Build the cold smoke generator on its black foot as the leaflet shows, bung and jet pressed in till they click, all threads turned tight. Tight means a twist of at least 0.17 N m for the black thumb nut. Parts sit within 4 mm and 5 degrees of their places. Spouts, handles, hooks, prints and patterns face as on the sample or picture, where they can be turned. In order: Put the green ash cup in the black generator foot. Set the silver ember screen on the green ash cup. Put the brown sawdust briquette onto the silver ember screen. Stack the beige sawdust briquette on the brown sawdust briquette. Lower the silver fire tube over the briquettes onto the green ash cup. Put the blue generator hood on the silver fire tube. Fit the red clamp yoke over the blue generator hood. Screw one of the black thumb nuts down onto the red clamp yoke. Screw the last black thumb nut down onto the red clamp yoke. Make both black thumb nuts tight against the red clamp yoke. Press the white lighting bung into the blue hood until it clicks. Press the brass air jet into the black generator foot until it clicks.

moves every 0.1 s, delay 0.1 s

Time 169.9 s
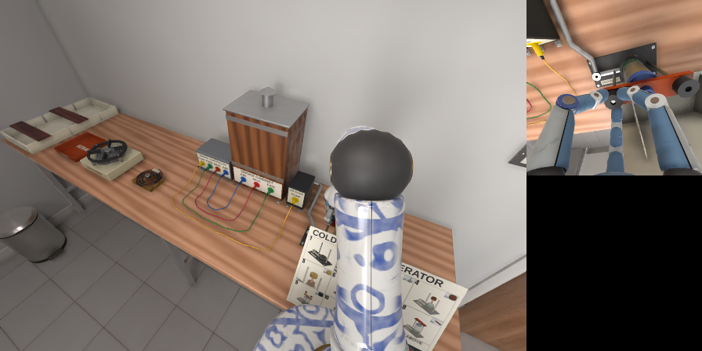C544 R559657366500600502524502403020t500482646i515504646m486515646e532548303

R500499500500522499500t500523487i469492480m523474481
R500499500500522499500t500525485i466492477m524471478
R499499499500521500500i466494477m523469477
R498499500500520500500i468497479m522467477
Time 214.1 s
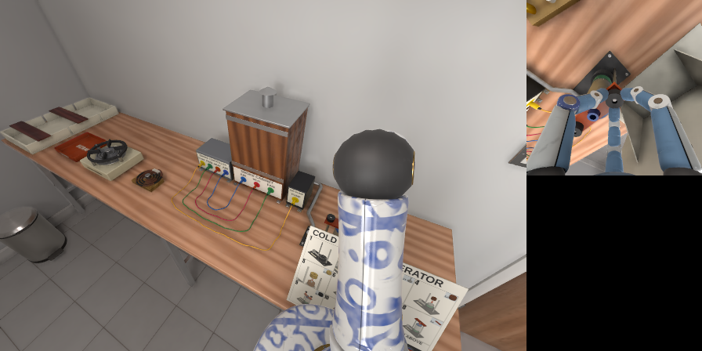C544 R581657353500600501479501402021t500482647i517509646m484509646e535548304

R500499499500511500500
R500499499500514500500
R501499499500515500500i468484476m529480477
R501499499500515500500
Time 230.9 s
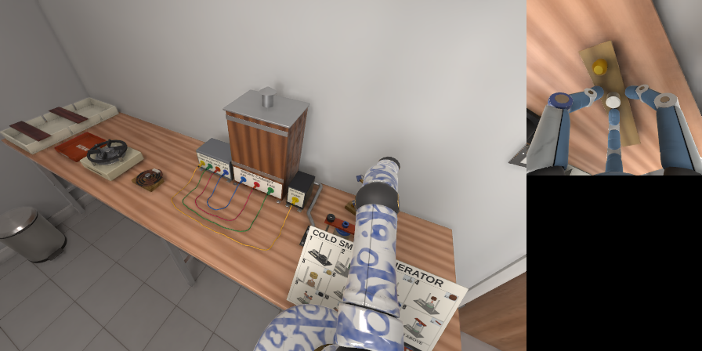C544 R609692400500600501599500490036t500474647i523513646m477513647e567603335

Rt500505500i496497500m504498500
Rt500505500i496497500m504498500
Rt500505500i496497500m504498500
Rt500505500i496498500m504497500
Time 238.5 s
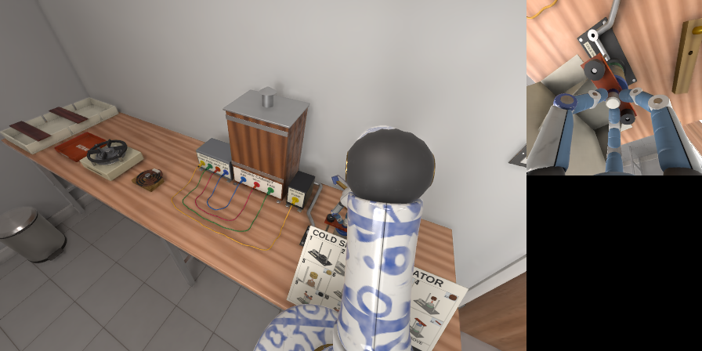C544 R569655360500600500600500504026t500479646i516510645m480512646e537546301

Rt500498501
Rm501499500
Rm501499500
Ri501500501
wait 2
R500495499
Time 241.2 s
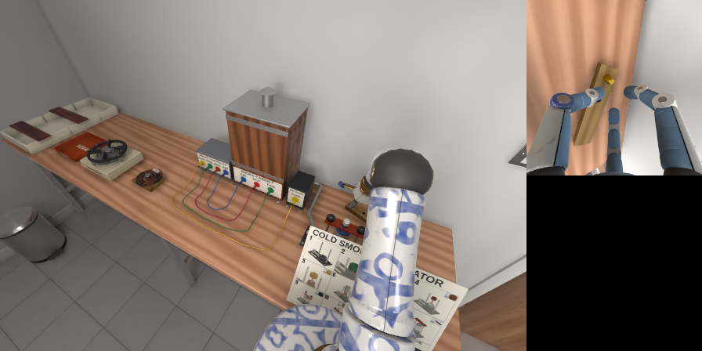C544 R600678404519588544577459549034t500476647i522512647m478512647e561569322

hold
R500500501499500500500
R500500502497500501500
R500502503495500502500
R500503504493500502500
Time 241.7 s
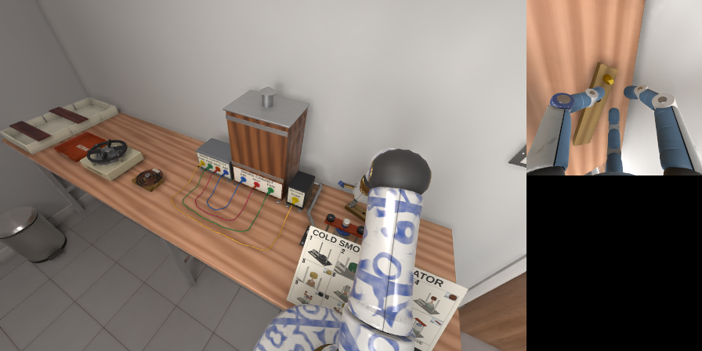C544 R600678404518589542577461550034t500476647i522512647m478512647e559571324

R500504506490500502500
R500504509488500503500
R500507510487500503500
R500510509486500503500
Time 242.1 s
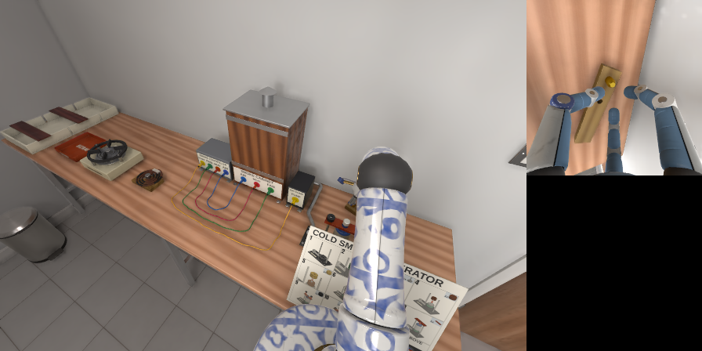C544 R600680406515594530578470554034t500476647i522512647m478512647e558577328

R500513508487501503500
R499515507490501503500
R500516504494500501500
R500517501
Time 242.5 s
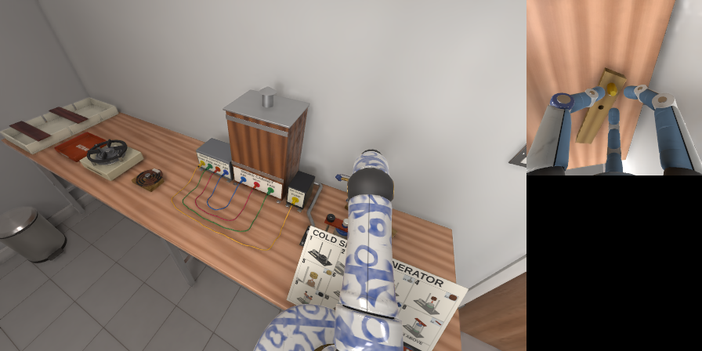C544 R600686409511599512580484558034t500476647i522512647m478512647e559593335

R500514500500500500500
R500509500
R500504500
hold
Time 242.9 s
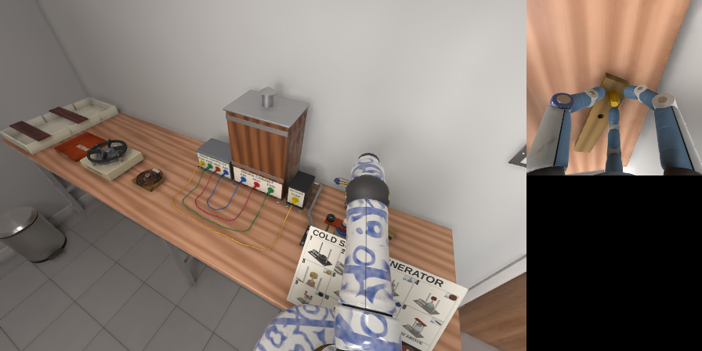C544 R600692409511599509580486558034t500476647i522512647m478512647e560599336

hold
hold
Rt500505500i495497500m505498500
hold
Rt500505500i495497500
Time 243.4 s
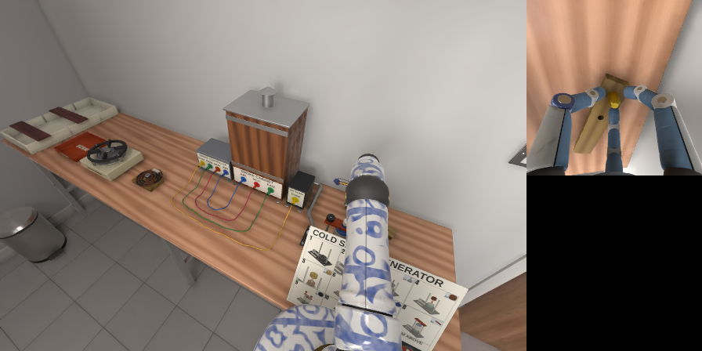C544 R600692409511599510580486558028t500479647i519511647m481511647e560598336

Rt500505500i494497500m505497500
Rt500505500i494497500m504497500
Rt500505500i494497500m504497500
Rt500505500i494497499m505497500
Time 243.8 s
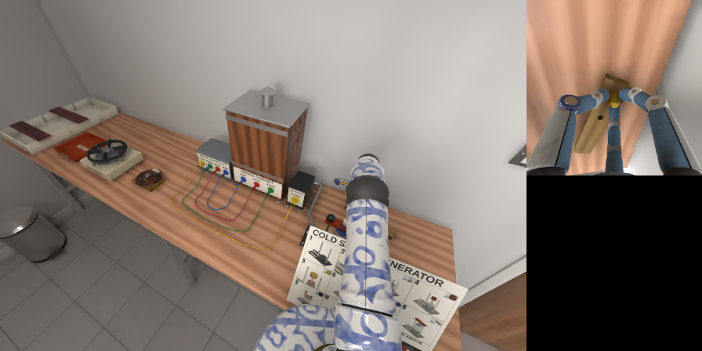C544 R600692409511599510580486558016t500484647i513508647m485508647e560598336

Rt500501499i498499499m502499499
Rt500512494i484491490m516491491
Rt500523486i471483477m529484478
Rt500530479i464479466m536479467
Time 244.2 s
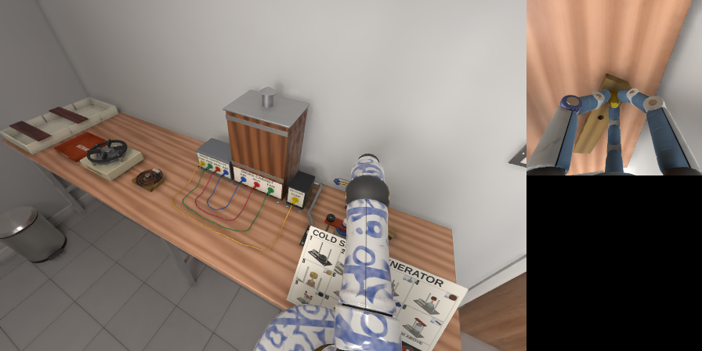C544 R600692409511599510580486558013t500486646i512507647m487507647e560598336

Rt500529480i465480468m535480469
hold
Rt500527481
hold
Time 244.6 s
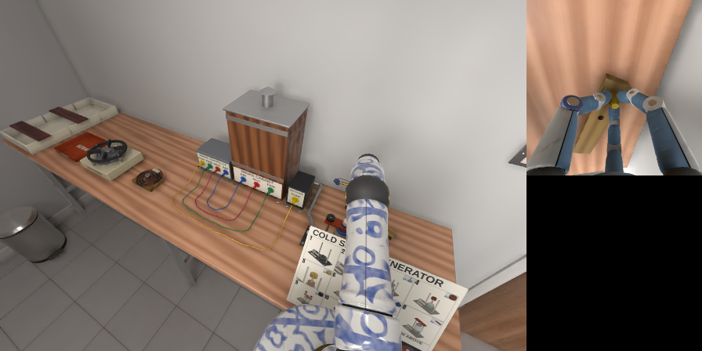C544 R600692409511599510580486558011t500487645i511506646m487507646e560598336

hold
R500494500
R500487500
R498477499501501500500
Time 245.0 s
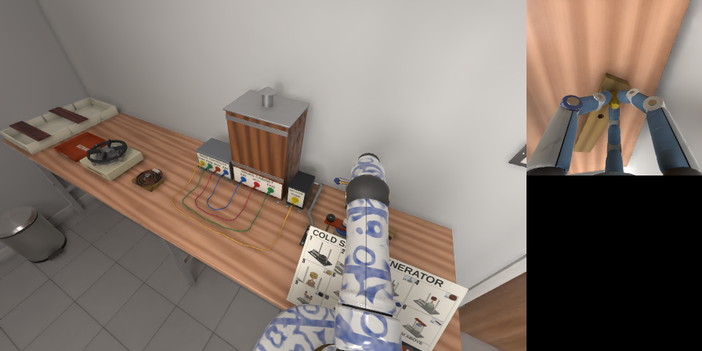C544 R600689409511599510580486558011t500488645i511507646m487507646e560597336

R494468498502502500500
R483463494505506500500e480458489
R472463489509511501500e470448483
R463467485511515502500
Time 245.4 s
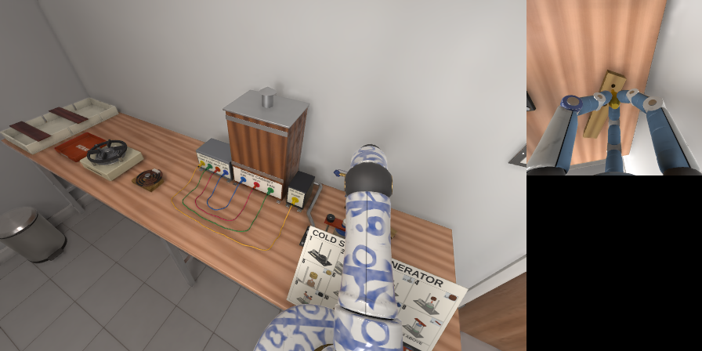C544 R595677408511598515584482552011t500488645i511507646m487507646e555586333

R458473484510517503500
R455479485507518504500
R454482485505519505500
R453485484502520506500
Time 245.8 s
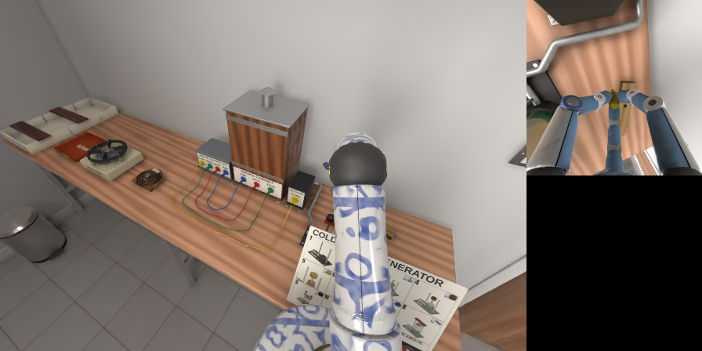C544 R576666402512596526595481526011t500488645i511507646m487507646e541566323

R454487483500520506500
R454491482497521506500
R456494480494523506500
R462500476492524506500
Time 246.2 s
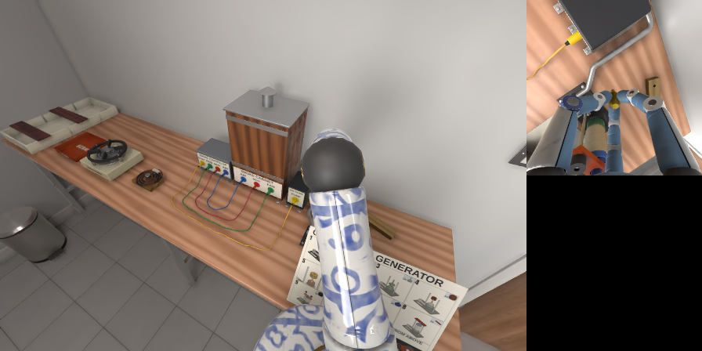C544 R554661392510597520599491491011t500488645i511507646m487507646e523558314

R470507471490525505500t500527482m535480468
R481516467489525503500
R490523466489523501500
R498528472491517500500
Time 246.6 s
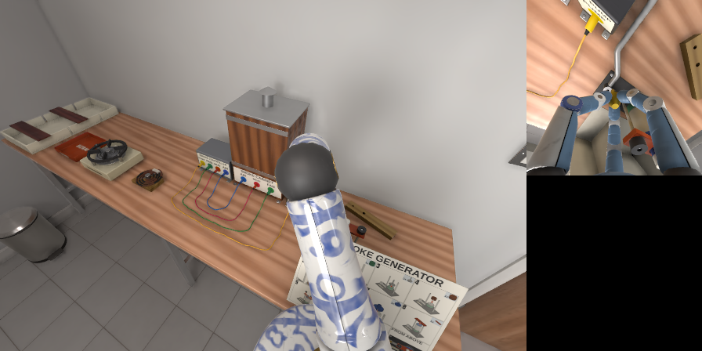C544 R545667378510599502590492458011t500488645i511507646m487507646e515560313

R502529481494511500500
R502524490497505500500
R501516496499502500500
R500507499
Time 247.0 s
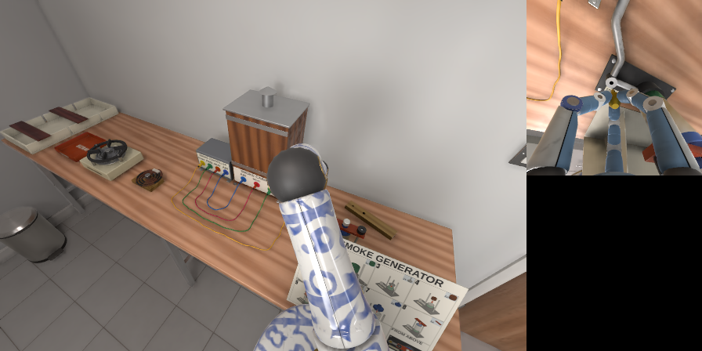C544 R545677373510599496585489449011t500488645i511507646m487507646e513564316

hold
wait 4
R501499500
hold
R500499500
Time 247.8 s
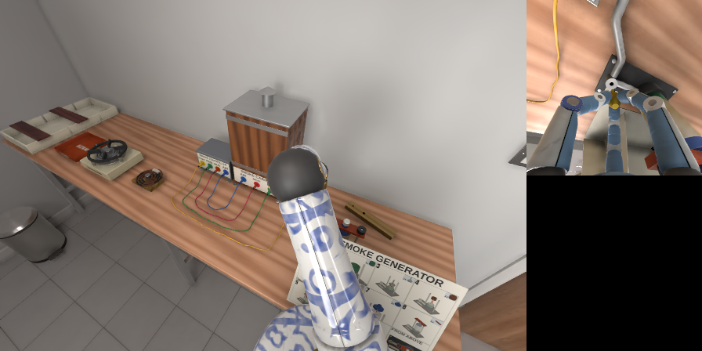C544 R545678373510599496585489449011t500488645i511507646m487507646e513565317

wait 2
R500501500499500500500
R500503499498500501500
R500505499498500501500
R500507499498500501500
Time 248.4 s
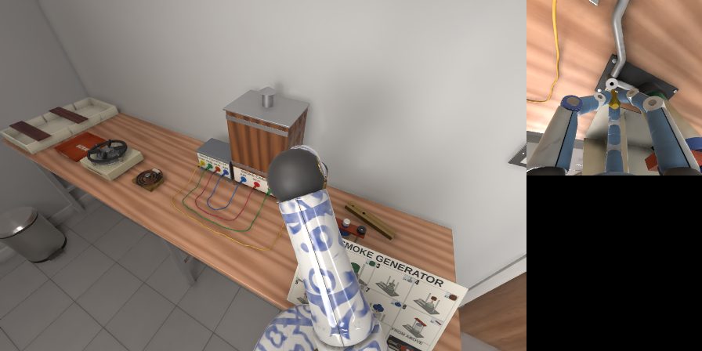C544 R545678373509599494585489449011t500488645i511507646m487507646e514566318

R500510500
R500512500
R500513500
R500514500t500526483m536481468
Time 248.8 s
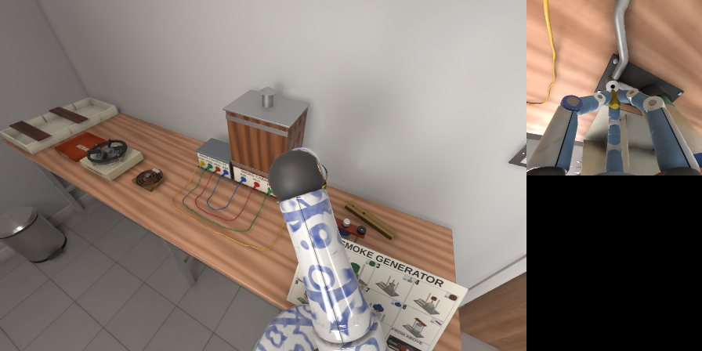C544 R545683372509599492585489449011t500488645i511507646m487507646e514569320

R500512500
R500508499
hold
hold
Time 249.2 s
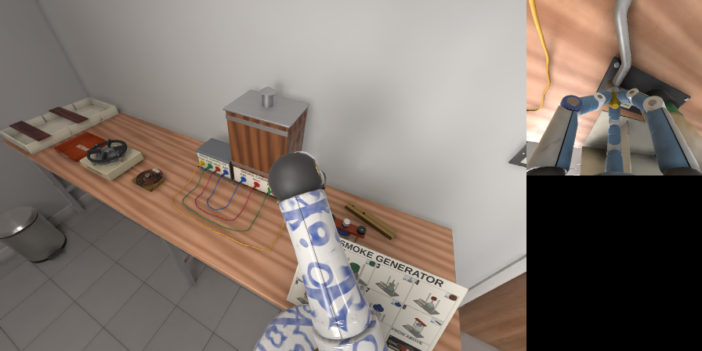C544 R545688372509599493585489449011t500488645i511506646m488508646e514571322

hold
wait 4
R499503499
R499506499
R500507500
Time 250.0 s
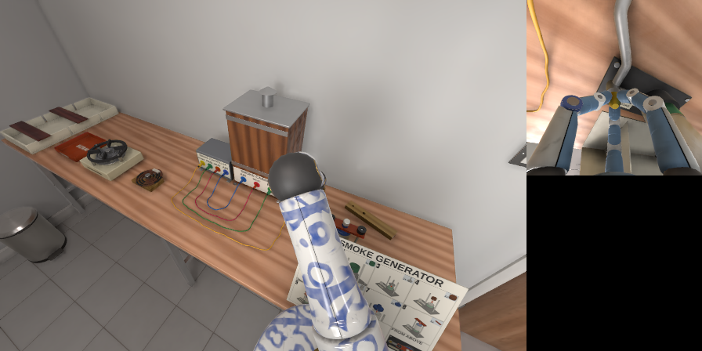C544 R545689372509599493585489449011t500488645i511506646m488508646e514572323

R500507499
R500509499
R499510499t500527482m534480470
hold
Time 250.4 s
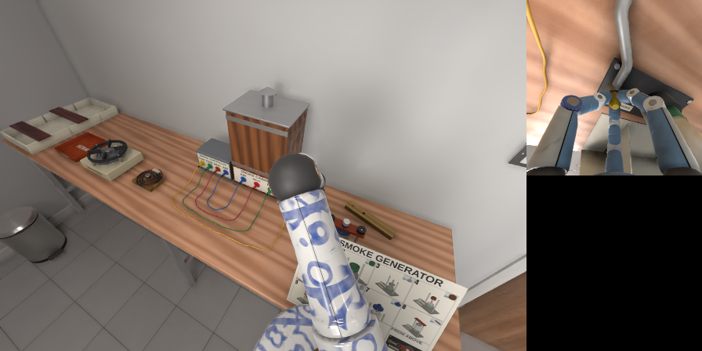C544 R545690373509599493585489449011t500488645i511507646m488508645e514573324

hold
R500506499
R500502499
R500501499
R499501499
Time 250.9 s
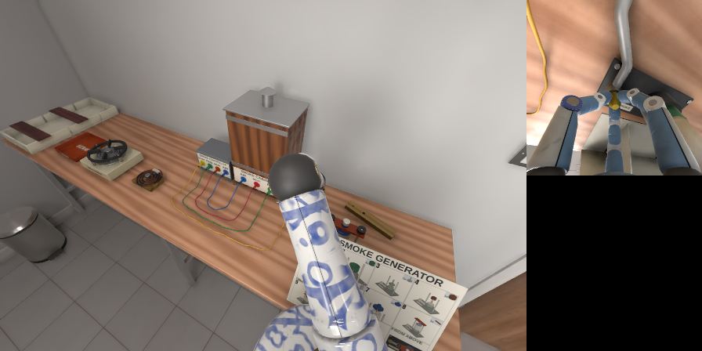C544 R545689373509599493585489449011t500488645i511507646m488508646e514572323

hold
hold
R499500499
R500499499
hold
R499499499
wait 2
Rt500515492i480489487m519489488
R499500499t500501500i499500500m501500500
Rt500499500i501500500m499500500
Rt500498500i501500500m499500500
R500501499t500498499i500500499m499500499
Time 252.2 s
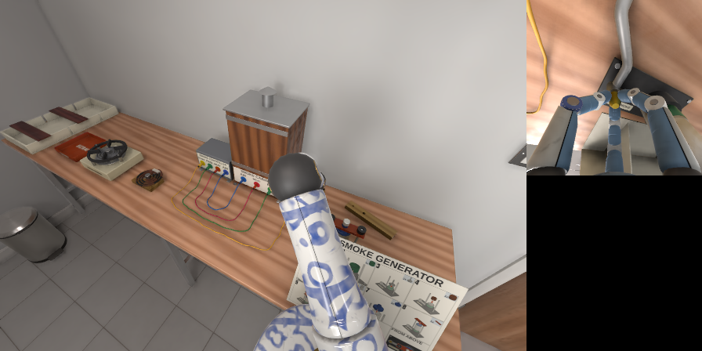C544 R545689372509599493585489449014t500486646i513508647m486509646e514572323

Rt500498499i501501499m498501499
Rt500494500i504503499m496502500
Rt500495501i504503500
Ri504503500
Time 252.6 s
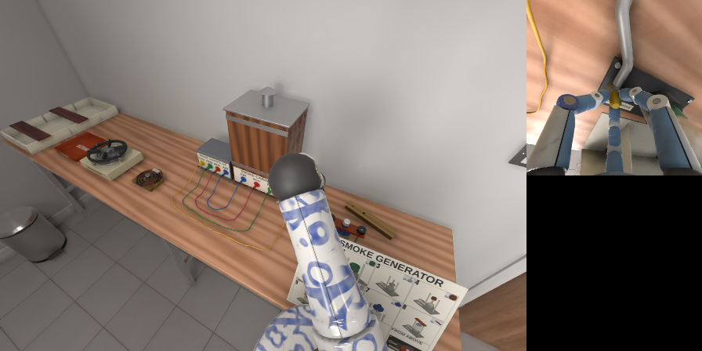C544 R545689372508599493585489449019t500483645i516509646m485509646e514572323

Rt500495501i505503501m495502501
hold
Ri502501500
Rt500498500
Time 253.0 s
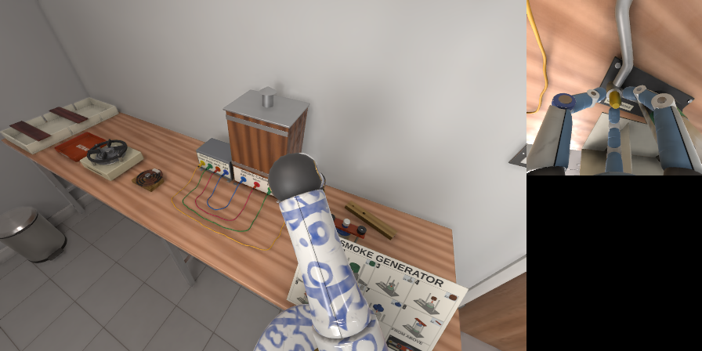C544 R545689372508599493585489449033t500476646i521512647m479512647e514572323

Rm499501500
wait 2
R500495500
R500488500t500497500i503502500m497501500
R499476501501500500500t500491500i508505500m493504500
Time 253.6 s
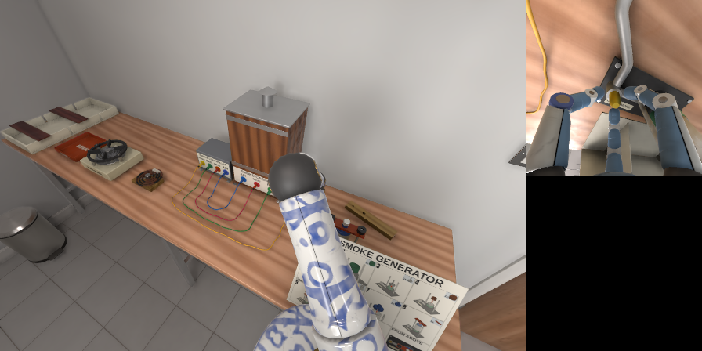C544 R545689372508599493585489449034t500475646i521512646m478513647e514572322

R498467503503500501500t500486500i512507500m488507500
R495461507508500501500t500485500i514508500m487508500
R492460510512500502500
R490462513515500502500
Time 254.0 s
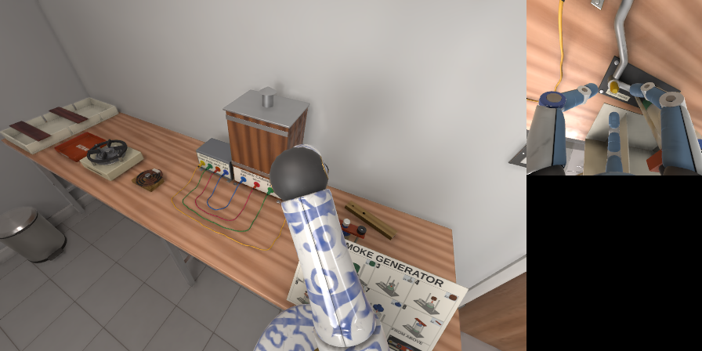C544 R544676374507600499586493449058t500462647i531518646m468518647e514563316

R489466514516499502500
R488469515517499502500
R488471515517499502500
R489471515517500503500
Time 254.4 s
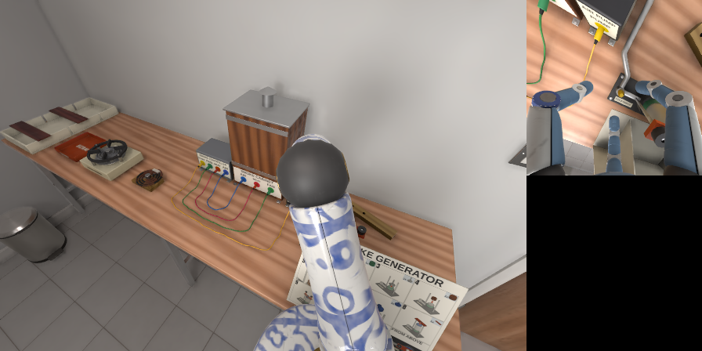C544 R539660381504597523586508450070t500457646i537522646m463521647e517552304

R489472515517500503500
R490475514515499503500
R491479512512499502500
R493485509509500502500
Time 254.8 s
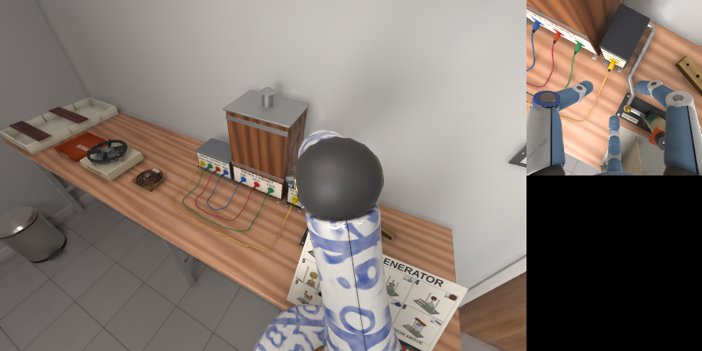C544 R534648388500589545586524454070t500457646i537522646m463521647e521545295

R495491505506500501500
R498496502
hold
hold
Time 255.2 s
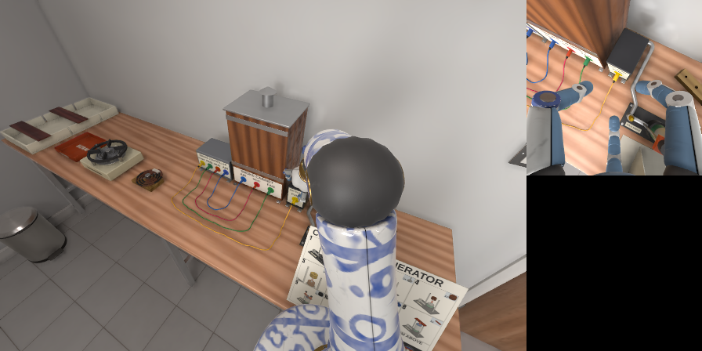C544 R532643391498584554585529457070t500457646i537522646m463521647e523543292

hold
hold
hold
hold
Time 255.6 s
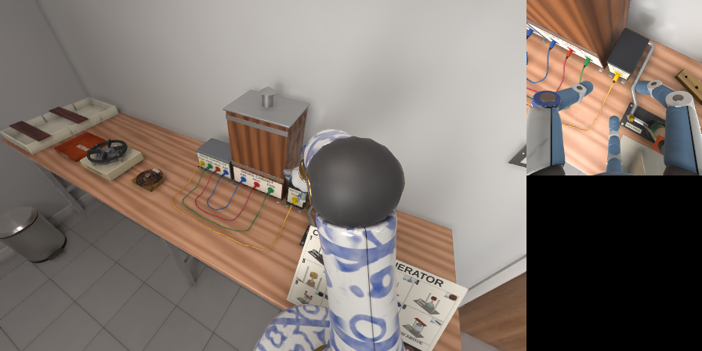C544 R532643391498584553585529457070t500457646i537522646m463521647e523543292

hold
hold
hold
hold
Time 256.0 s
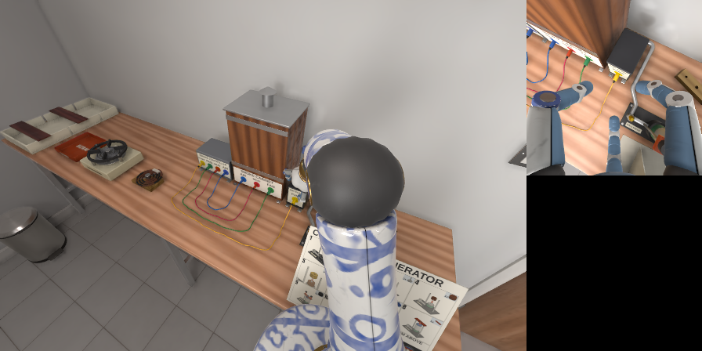C544 R532643391498585553585529457070t500457646i537522646m463521647e523543292

done
